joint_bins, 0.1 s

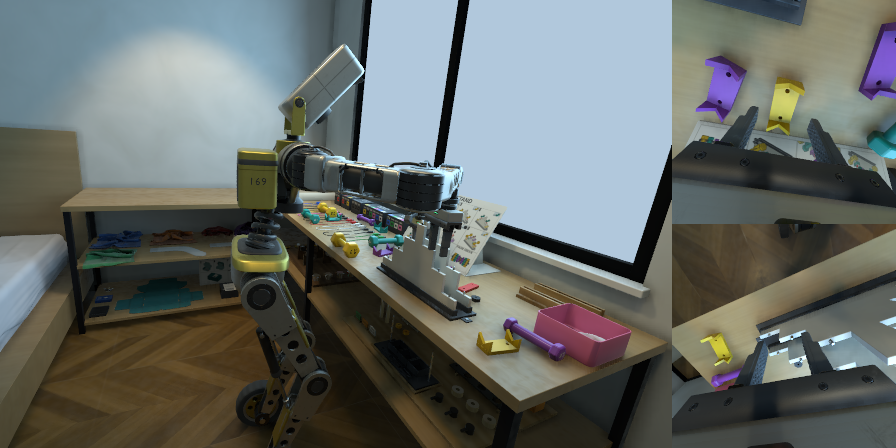R joints 90 60 -88 109 -90 91 -132, 420 -270 182, 0 0 -100, 0 100 0, 48. L joints 76 9 -86 54 -109 79 -126, 582 62 72, 14 2 -99, -13 99 1, 70. Torso joints 410. Base. Camera -135 -1045 471, 29 92 -25, 96 -28 8

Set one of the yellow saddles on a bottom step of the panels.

128 128 128 128 128 128 128 111 125 127 128 124 128 124 125 161 128 128 128 128
